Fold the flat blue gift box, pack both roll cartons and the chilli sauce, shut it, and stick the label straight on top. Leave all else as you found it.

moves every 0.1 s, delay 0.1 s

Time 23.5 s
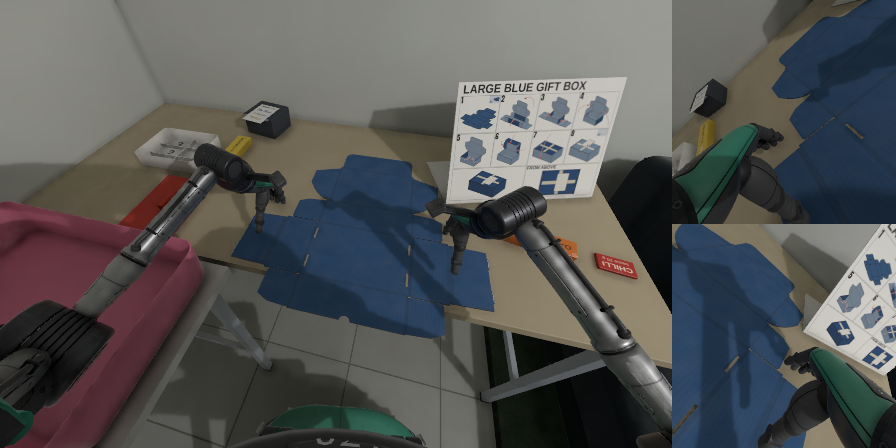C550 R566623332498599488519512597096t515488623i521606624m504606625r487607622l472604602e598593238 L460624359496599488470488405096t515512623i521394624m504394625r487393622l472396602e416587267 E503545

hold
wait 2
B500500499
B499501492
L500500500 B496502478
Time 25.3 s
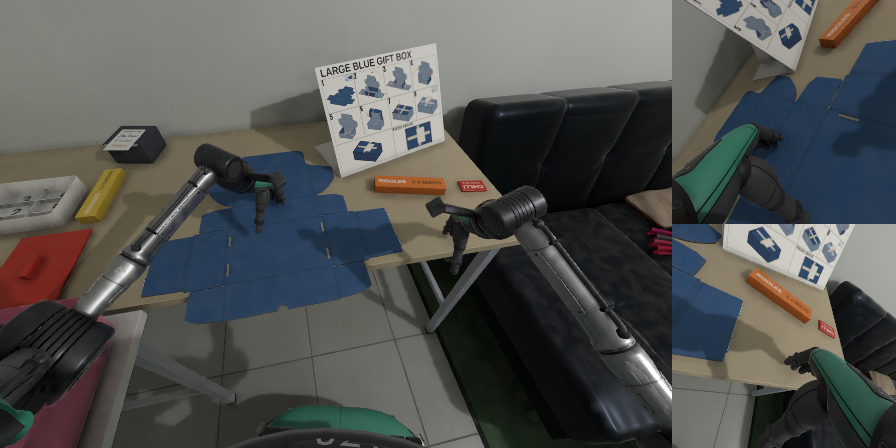C550 R566623332497599489519512597096t515488623i521606624m504606625r487607622l472604602e598593238 L460624359496599489470488405096t515512623i521394624m504394625r487393622l472396602e415587268 E503545

hold
hold
hold
R479499496501495500500 L488492503495492490500
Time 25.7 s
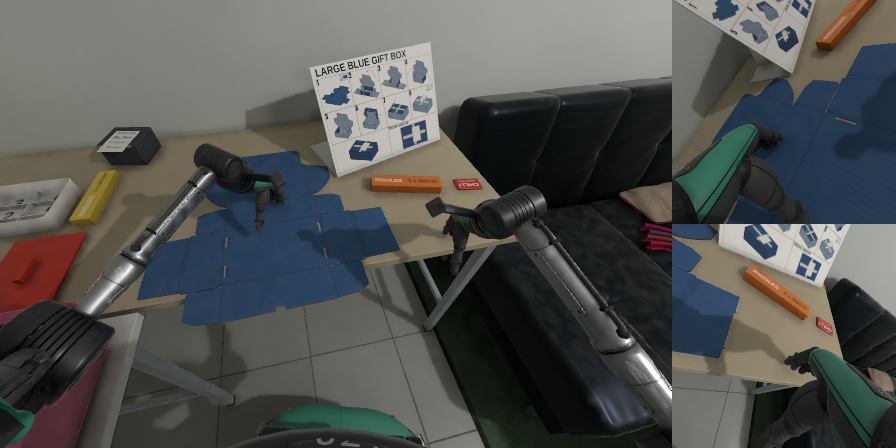C550 R566623332498599488519512597096t515488623i521606624m504606625r487607622l472604602e598593238 L460624359496599488470488405096t515512623i521394624m504394625r487393622l472396602e416587267 E503545

R458498493501490499500 L475484506490485480500
R446497491501488499500 L467480508488481475500
R446497491501488499500 L467481507488480475500
R447498490501487499500 L468481506488480475500
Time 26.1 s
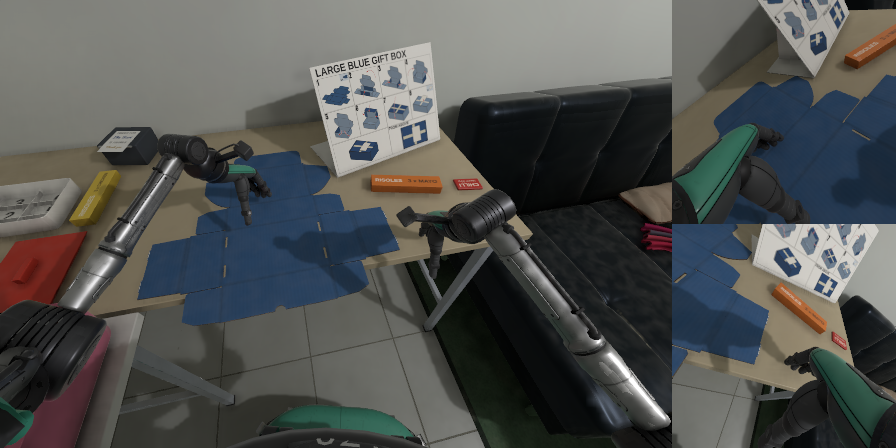C550 R548623329501599490504510599096t515488623i521606624m504606625r487607622l472604602e592596241 L451617361531592477488480403096t515512623i521394624m504394625r487393622l472396602e414586267 E503545

R449498491502487499500 L469481506488481476500
R449498490502488499500 L469482506488481476500
R448498491501488499500 L469483505488481476500
R447498491501488499500 L469483505488481475500
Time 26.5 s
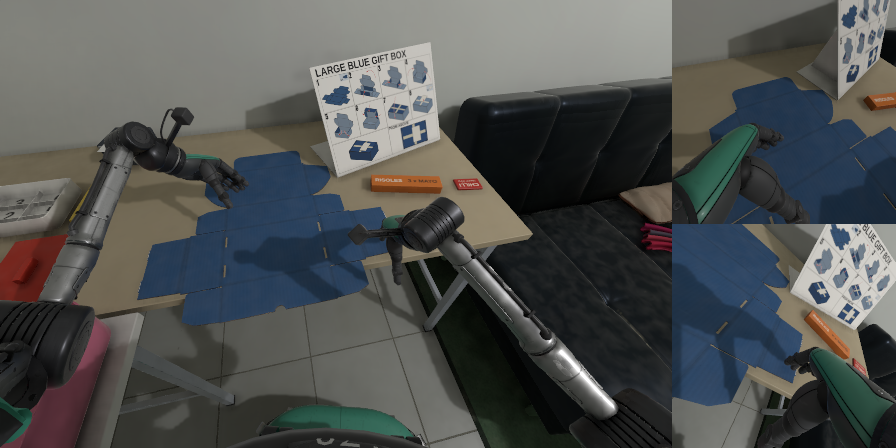C550 R526622325504600492487508599096t515488623i521606624m504606625r487607622l472604602e583599246 L439609363567570476505464407096t515512623i521394624m504394625r487393622l472396602e412584268 E503545

R447497491501487499500 L470484505488481475500
R448497490501487500500 L471487504488480476500
R449497491502488500500 L471492503488480476500
R448498490502488499500 L472497503488481476500
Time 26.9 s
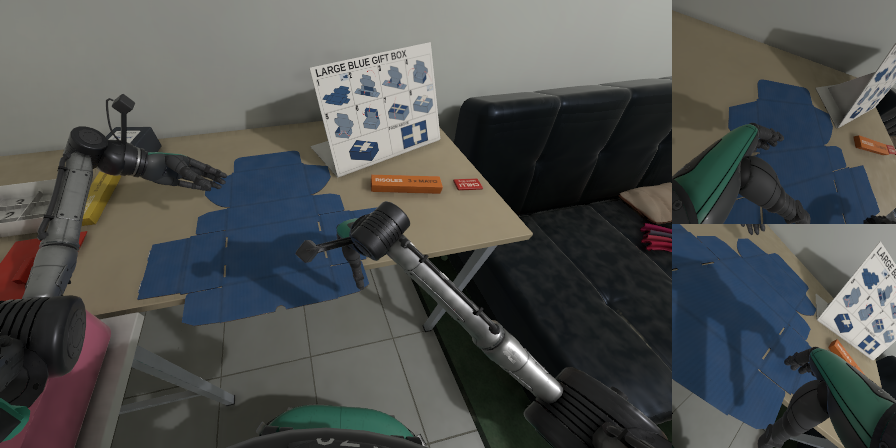C550 R505621321507600495470507595096t515488623i521606624m504606625r487607622l472604602e572600251 L428602366592538490514445417096t515512623i521394624m504394625r487393622l472396602e410583269 E503545

R448498490501488499500e473497515 L472501503488481475500
R448498491501487499500 L473503503488481475500
R450499491501488500500 L473504503487481475500
R455503492501489500500 L474503503488481476500
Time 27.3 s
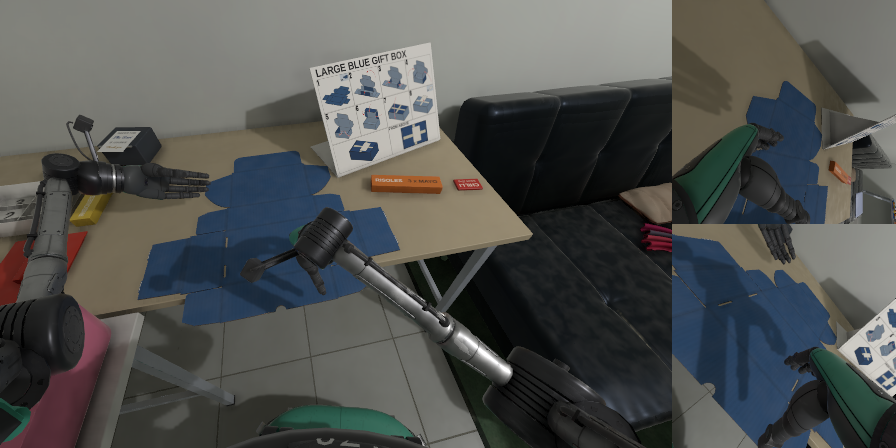C550 R483621318510599498453506588096t515488623i521606624m504606625r487607622l472604602e560598257 L416601368599503513511427432096t515512623i521394624m504394625r487393622l472396602e410583268 E503545

R464508493501491500500 L475503502488481476500
R479515496 L475503502488481476500
R493520498 L476503502488481475500
R501520499 L476502502488480476500
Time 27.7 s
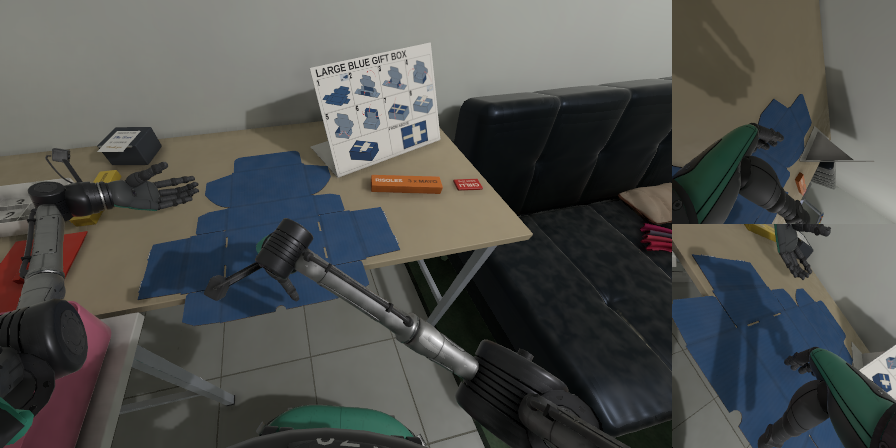C550 R473626316511599500446506584096t515488623i521606624m504606625r487607622l472604602e555598257 L405602370588474541499415448096t515512623i521394624m504394625r487393622l472396602e411585266 E503545

R502514500 L478501502488482477500
R501507500 L486500501493488485500
hold
Rm500501501
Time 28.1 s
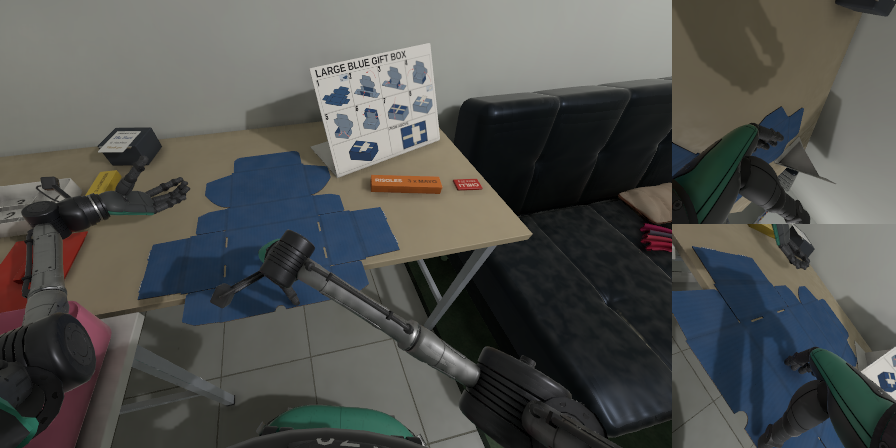C550 R473629316509600501446504584096t515488623i521606624m504606625r487607622l472604602e555599256 L399601371572462558488411456096t515512623i521394624m504394625r487393622l472396602e412588263 E503545

Rm500501501
L500500501
Rm500502501
Le495499497
L500500501e488497492
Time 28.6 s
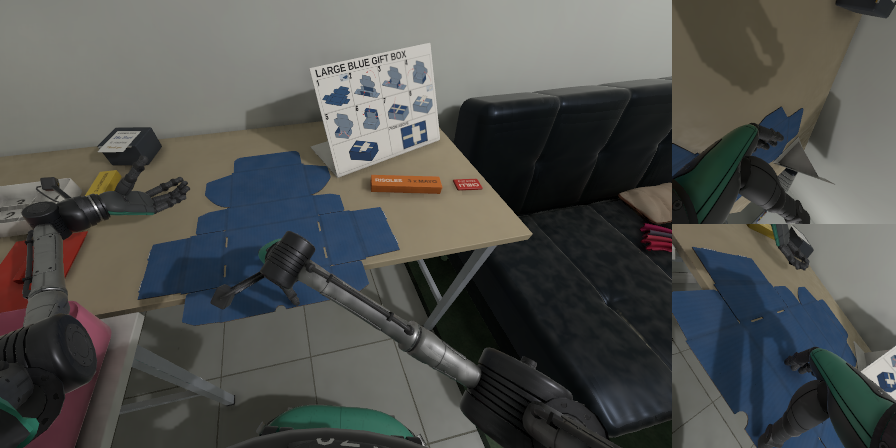C550 R473629316509600502446503584096t515488623i521606624m504605625r487607622l472604602e555599256 L399601372572462558488411456096t515512623i521394624m504394625r487393622l472396602e412588263 E503545

Rm500503501 Le483495489
Le481493489
Rm500503500 L500500500e481492490
Le482490492
